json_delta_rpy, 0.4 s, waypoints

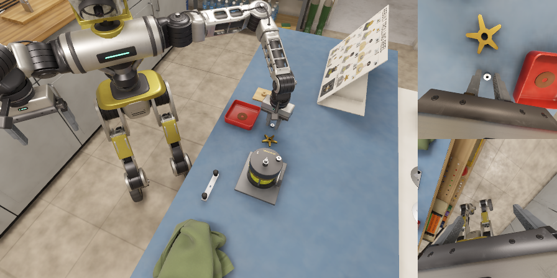R 344 -211 309, 0 0 -100, 0 -100 0, 110. L 331 490 14, 0 0 -100, -81 -58 0, 27. Base. Camera 862 25 793, -57 21 -79, 36 93 -2

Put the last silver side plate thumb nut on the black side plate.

{"left": {"position": {"x": 0.4, "y": -0.1, "z": 0.2}, "rotation": {"roll": 0.0, "pitch": -0.1, "yaw": 0.0}, "grip": 0.09}, "base": {"forward": 0.1, "left": 0.0, "turn_left": 0.0}}
